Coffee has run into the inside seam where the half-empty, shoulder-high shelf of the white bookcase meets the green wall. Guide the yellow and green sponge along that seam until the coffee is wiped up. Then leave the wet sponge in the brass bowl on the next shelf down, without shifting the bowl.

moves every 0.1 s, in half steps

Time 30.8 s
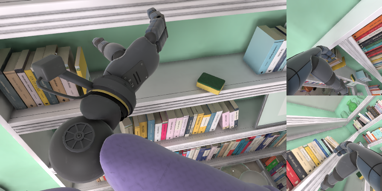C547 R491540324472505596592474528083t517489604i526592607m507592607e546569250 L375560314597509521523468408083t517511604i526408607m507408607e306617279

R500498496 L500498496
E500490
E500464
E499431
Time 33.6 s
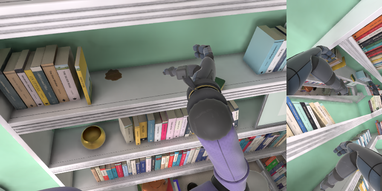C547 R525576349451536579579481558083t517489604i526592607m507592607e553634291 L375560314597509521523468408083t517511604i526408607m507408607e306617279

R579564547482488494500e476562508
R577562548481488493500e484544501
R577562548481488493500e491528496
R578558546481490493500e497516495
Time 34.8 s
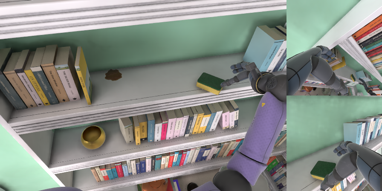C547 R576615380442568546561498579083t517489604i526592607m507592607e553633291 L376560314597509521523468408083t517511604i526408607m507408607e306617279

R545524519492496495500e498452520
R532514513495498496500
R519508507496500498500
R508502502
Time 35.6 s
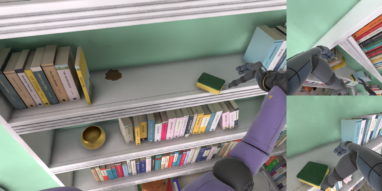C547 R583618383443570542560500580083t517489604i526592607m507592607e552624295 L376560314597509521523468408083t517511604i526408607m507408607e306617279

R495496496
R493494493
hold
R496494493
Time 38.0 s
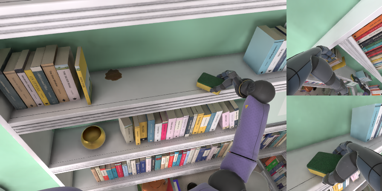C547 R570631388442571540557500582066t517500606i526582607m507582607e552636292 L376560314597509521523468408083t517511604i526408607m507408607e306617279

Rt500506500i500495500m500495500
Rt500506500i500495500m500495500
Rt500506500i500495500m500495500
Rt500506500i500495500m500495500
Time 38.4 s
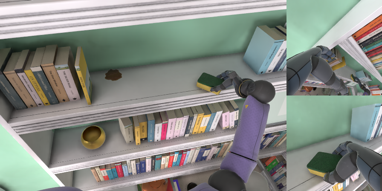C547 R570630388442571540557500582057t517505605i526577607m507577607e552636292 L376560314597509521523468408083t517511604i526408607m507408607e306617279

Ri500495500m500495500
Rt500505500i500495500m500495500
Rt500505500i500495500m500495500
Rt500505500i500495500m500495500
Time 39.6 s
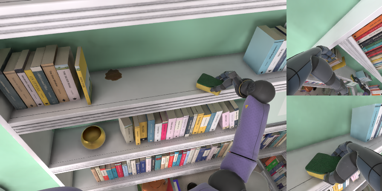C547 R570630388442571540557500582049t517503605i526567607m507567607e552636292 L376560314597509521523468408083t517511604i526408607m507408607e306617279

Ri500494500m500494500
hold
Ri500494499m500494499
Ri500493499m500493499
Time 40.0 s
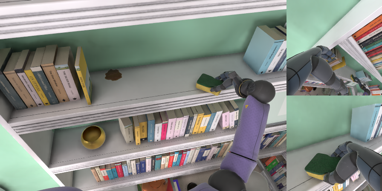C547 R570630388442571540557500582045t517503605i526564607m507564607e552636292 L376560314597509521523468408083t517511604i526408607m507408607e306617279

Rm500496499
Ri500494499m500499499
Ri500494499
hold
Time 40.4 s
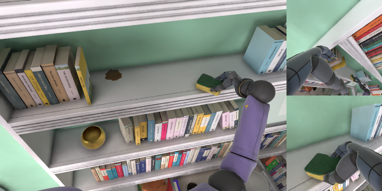C547 R570630388442571540557500582044t517503605i526562607m507562607e552636292 L376560314597509521523468408083t517511604i526408607m507408607e306617279

hold
Ri500494500
hold
Ri500499500m500499500
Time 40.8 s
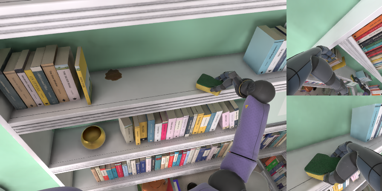C547 R570630388442571540557500582044t517503605i526563607m507563607e552636292 L376560314597509521523468408083t517511604i526408607m507408607e306617279

Rt500508500i500496499m500497499
Rt500512500i500493498m500496499
R498498497
Ri500493498m500495499
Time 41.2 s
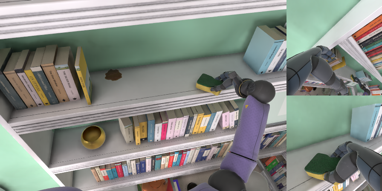C547 R570630388442571540557500582040t517506605i526562607m507562607e552636292 L376560314597509521523468408083t517511604i526408607m507408607e306617279

Rt500510500i500493498
hold
Rm500496499
Ri500493498
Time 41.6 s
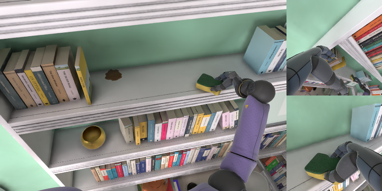C547 R570631388442571540557500582037t518507606i526560606m507560606e552636292 L376560314597509521523468408083t517511604i526408607m507408607e306617279

R489488497
R479472501t500509500
R460460508502498499500t500510500
R438456515m500496500e489496524
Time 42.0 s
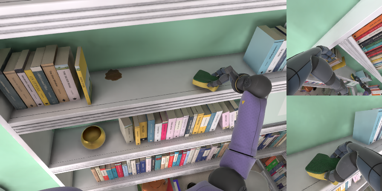C547 R564625389442571540556500583036t517509606i526560606m507560606e552635293 L376560314597509521523468408083t517511604i526408607m507408607e306617279

R418470520499496498500m500496499
R405486526499496498500t500509499i500493498
R399496527m500496499
R398502528500496500500t500509499
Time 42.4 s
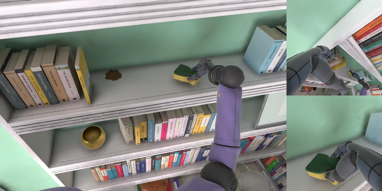C547 R544623396442572538555500584034t518509606i526559606m507559606e548637298 L376560314597509521523468408083t517511604i526408607m507408607e306617279

R399502527500494500500m500496499e467516537
R399502527t500509499e462516540
R398502528502496499500m500496499e459516540
R399500527501496497500i500493498e457510541
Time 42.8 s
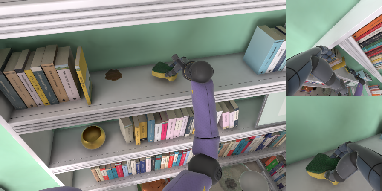C547 R523625403441572536552500586033t518510605i526559606m507559606e541640306 L376560314597509521523468408083t517511604i526408607m507408607e306617279

R404500524499496498500e455506542
R413500523500496500500
R426500520m500496500
R438500515500498500500t500509500
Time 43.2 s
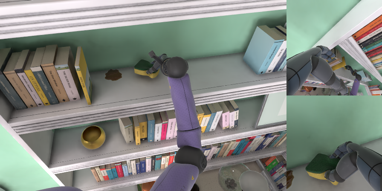C547 R506625408441573534550500587032t518510605i526558606m507558606e532641313 L375560314597509521523468408083t517511604i526408607m507408607e306617279

R454500510500498500500m500496499
R470498505t500510499i500493498
R482498502m500495499
hold
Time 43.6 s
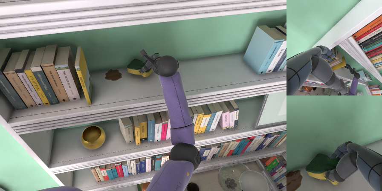C547 R500626410440573534549500587031t518511606i526557607m507557607e529641316 L376560314597509521523468408083t517511604i526408607m507408607e306617279

hold
Ri500493498
Rt500510499
hold
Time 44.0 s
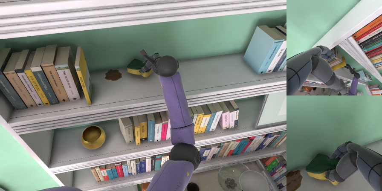C547 R500626410440573534549500587030t518511605i526557607m507557607e528641316 L376560314597509521523468408083t517511604i526408607m507408607e306617279

R502498496
hold
hold
hold
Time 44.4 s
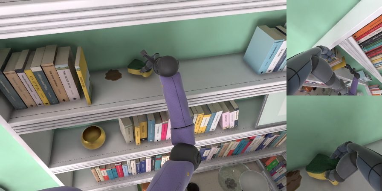C547 R500626410440573534549500587030t518511605i526557607m507557607e529641316 L376560314597509521523468408083t517511604i526408607m507408607e306617279

R489508505
R477520512499498498500
R469524515
R466520509502500499500
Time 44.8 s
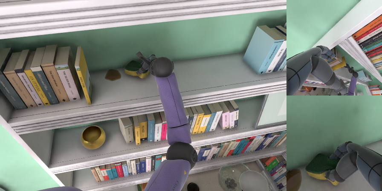C547 R496630413441573533549500587030t517511605i526556607m507556607e526642317 L376560314597509521523468408083t517511604i526408607m507408607e306617279

R463512502m500496499
R459506495e476512510
R455504493
R455502493
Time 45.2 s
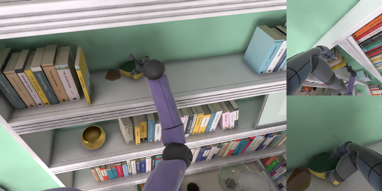C547 R489631413441573534549499587030t517511605i526556606m507556606e523644318 L376560313597509521523468408083t517511604i526408607m507408607e306617279

R455502493
R454502491
R456500490
R455500488
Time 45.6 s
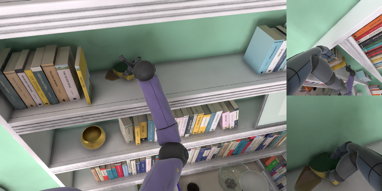C547 R481631411441573534549499587029t518511605i526556606m507556606e520645319 L376560314597509521523468408083t517511604i526408607m507408607e306617279

R454500491
R456500490
R453502489
R456502490
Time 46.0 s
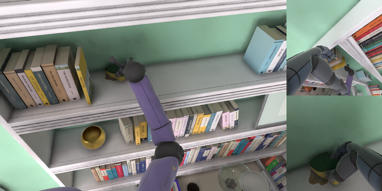C547 R473631410441573534549499587029t518511605i526556606m507556606e517646321 L376560314597509521523468408083t517511604i526408607m507408607e306617279

R456500490e473506510
R456500490e470508509
R456502490
R457502491
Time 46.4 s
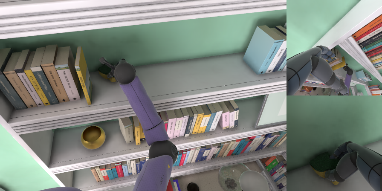C547 R465631408441573534549499587029t518511605i526556606m507556606e512647322 L376560314597509521523468408083t517511604i526408607m507408607e306617279

R461502491
R471500492
R496500498
R524502504
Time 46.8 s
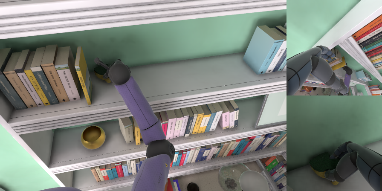C547 R462631408441573534549500587029t518511605i526555606m507555606e510647323 L375560314597509521523468408083t517511604i526408607m507408607e306617279

R542502507
R549500507
R554500507
R555502508e519498493
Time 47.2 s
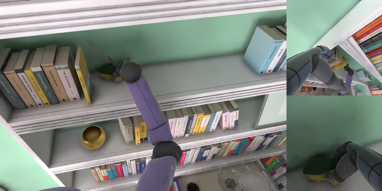C547 R472631410441573533549500587030t518510605i526556606m507556606e516646321 L375560314597509521523468408083t517511604i526408607m507408607e306617279

R555502508e516498495
R552500508i500494498e517496494
R552500508e517494494
R554500507
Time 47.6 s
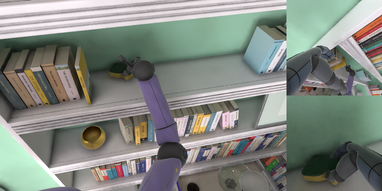C547 R482631412441573533549500587030t518510605i526556607m507556607e520645319 L375560314597509521523468408083t517511604i526408607m507408607e306617279

R554500507
R554498507m500496499
R552492501
R550486493
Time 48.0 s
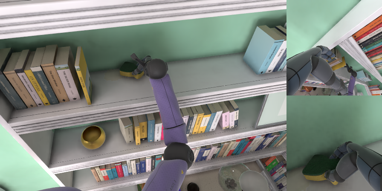C547 R493631413441573533549500587030t517510605i526556607m507556607e524643318 L375560314597509521523468408083t517511604i526408607m507408607e306617279

R542474481
R531464471t500511499
R521466470e511492495
R511474476
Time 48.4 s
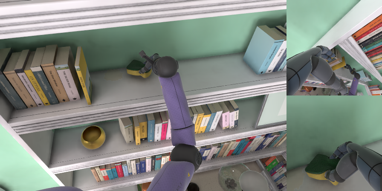C547 R500625408441573534549500587030t517510605i526556607m507556607e529641315 L376560314597509521523468408083t517511604i526408607m507408607e306617279

R503486486
hold
hold
hold
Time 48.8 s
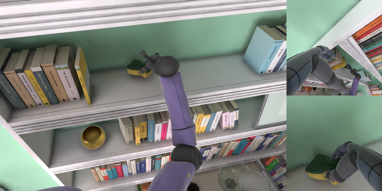C547 R500624408441573533549500587030t517510605i526556607m507556607e529641315 L375560314597509521523468408083t517511604i526408607m507408607e306617279

E501502
E508518
E519547
E532581
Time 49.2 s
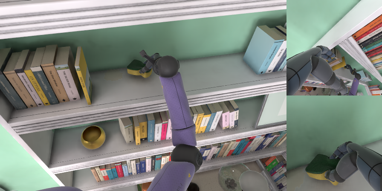C547 R500624407441573533549500587030t517510605i526556607m507556607e529641315 L376560314597509521523468408083t517511604i526408607m507408607e306617279

E542608
E546618
E543610
E533583
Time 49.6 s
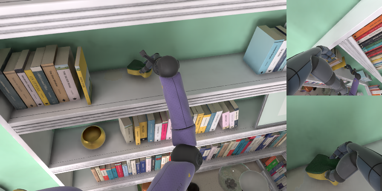C547 R500624408441573533549500587030t517510605i526556607m507556607e529641315 L376560314597509521523468408083t517511604i526408607m507408607e306617279

hold
hold
hold
hold
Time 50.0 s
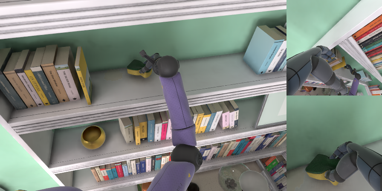C547 R500624407441573533549500587030t517510605i526556607m507556607e529641315 L376560314597509521523468408083t517511604i526408607m507408607e306617279

hold
hold
hold
R499492475497498503500
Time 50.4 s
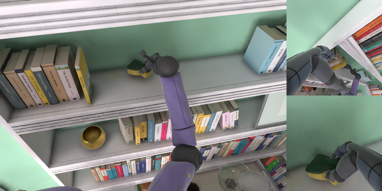C547 R500624407441573533549500587030t517510605i526556607m507556607e529641315 L376560314597509521523468408083t517511604i526408607m507408607e306617279

R498486451496496507500
R499480425492494515500
R498478405488490522500e532516466
R497478388486486531500e534522459
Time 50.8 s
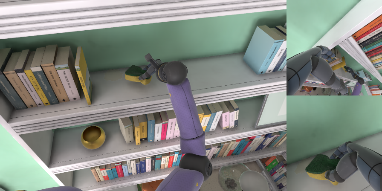C547 R499620390430567525543512590030t517510605i526556607m507556607e536643309 L376560314597509521523468408083t517511604i526408607m507408607e306617279

R494478379483482536500e532528453
R495478373480480539500e524532454
R495480373478482540500e513538459
R491490376474486541500e509542458
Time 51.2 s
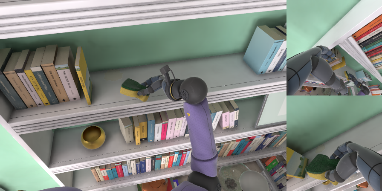C547 R498616364412547507525534591030t517510605i526556607m507556607e541650299 L376560314597509521523468408083t517511604i526408607m507408607e306617279

R485502384469490538500e514538448
R479520406462498534500e521528442
R474538432454506528500e513526451
R471552458450512523500e501528466
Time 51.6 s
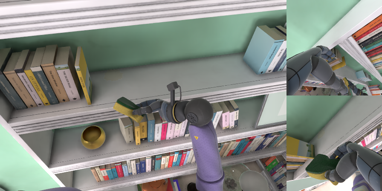C547 R493622346403525498515563576030t517510605i526556607m507556607e544657288 L376560313597509521523468408083t517511604i526408607m507408607e306617279

R470558475451516516500
R468562482450518514500
R467560480450518514500
R469560480449520512500
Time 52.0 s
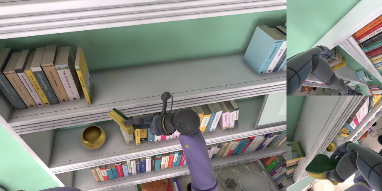C547 R486635343401515504515588545030t517510605i526556607m507556607e543663282 L376560314597509521523468408083t517511604i526408607m507408607e306617279

R471560479451520512500
R471558479452518514500
R469560480450518514500
R470560482449518512500
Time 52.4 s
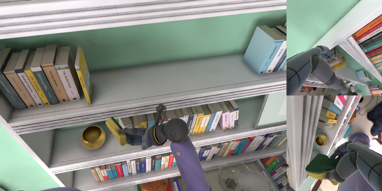C547 R480648340401508514509599508030t517510605i526556607m507556607e541668277 L376560314597509521523468408083t517511604i526408607m507408607e306617279

R470560482449518512500
R469558480451518512500
R469558480452520514500e477528478
R469558480452520514500e475530478
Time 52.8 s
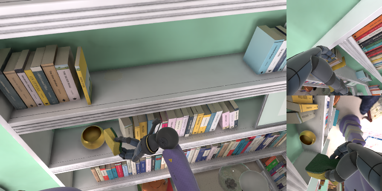C547 R473661336403505525498596472030t517510605i526556607m507556607e537674272 L376560314597509521523468408083t517511604i526408607m507408607e306617279

R469558480451518512500e475528478
R468558482451518512500e477524479
R468558482450520514500e474524476
R468554489452522514500
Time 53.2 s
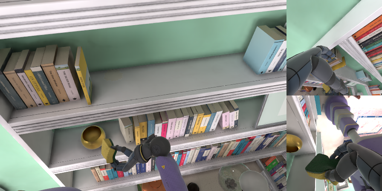C547 R467674334407507537482578440030t517510605i526556607m507556607e532679267 L375560314597509521523468408083t517511604i526408607m507408607e306617279

R465548493456526515500
R464542504459530516500
R462536511461534517500
R460528522465538516500
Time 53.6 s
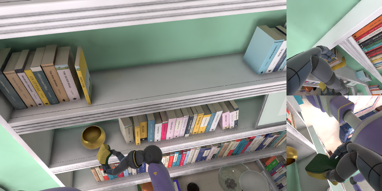C547 R459683336417510555459554427030t517510605i526556607m507556607e525685262 L375560314597509521523468408083t517511604i526408607m507408607e306617279

R460522528469542515500
R460518534473544516500
R459514539473544516500e437528491
R457512539473544516500e432526495
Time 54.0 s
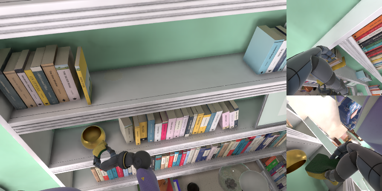C547 R450688345437516576431533436030t517510605i526556607m507556607e513691260 L375560314597509521523468408083t517511604i526408607m507408607e306617279

R458512541475546514500e430522495
R460512541475546514500e435518500
R460510541473546514500e452510508
R459510539473544516500e464506512
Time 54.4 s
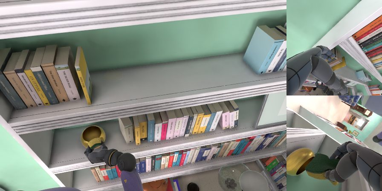C547 R442691355463527589410514458030t517510605i526556607m507556607e500694260 L375560314597509521523468408083t517511604i526408607m507408607e306617279

R460510541475542515500e464504519
R462510548479538512500e461502532
R462506555482530509500e464498548
R466504556489518505500e482492559
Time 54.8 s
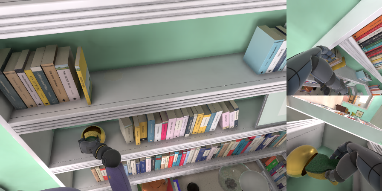C547 R434694366483538591402501481030t517510605i526556607m507556607e492695266 L375560314597509521523468408083t517511604i526408607m507408607e306617279

R473502551495510504500e502488564
R484498540e509486554
R491498527e507488538
R497496511e504492522
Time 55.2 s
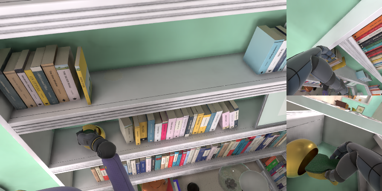C547 R431694375486539591401500484030t517510605i526556607m507556607e493692277 L375560314597509521523468408083t517511604i526408607m507408607e306617279

hold
hold
R501498498
R500500500
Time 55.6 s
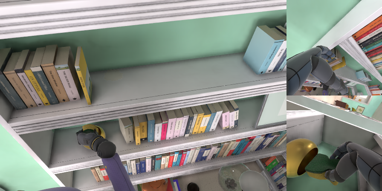C547 R430694375485539591401500484030t517510605i526556607m507556607e494692278 L375560313597509521523468408083t517511604i526408607m507408607e306617279

R499506502494500500500
R495512506487498499500e503492524
R495518510483498499500e510486535
R498522513481500499500e506486534
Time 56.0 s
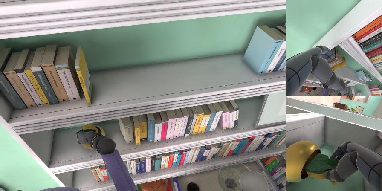C547 R429698377485548587401499484030t517510605i526556607m507556607e494691282 L375560314597509521523468408083t517511604i526408607m507408607e306617279

R499520513479500500500
R501520512477498500500
R503518512477498498500
R506520513477500498500
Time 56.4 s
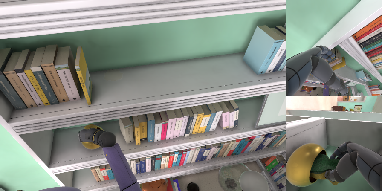C547 R429703380485562577401497483030t517510605i526556607m507556607e493688288 L375560314597509521523468408083t517511604i526408607m507408607e306617279

R506520513479500500500
R506518513481500499500
R505516511485500500500
R505512509491500498500
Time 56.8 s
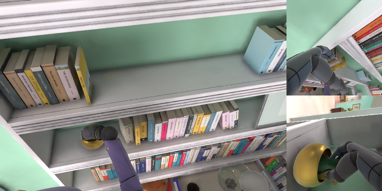C547 R430708383485571569401495484030t517510605i526556607m507556607e492685293 L375560314597509521523468408083t517511604i526408607m507408607e306617279

R505506503496500499500
hold
hold
hold
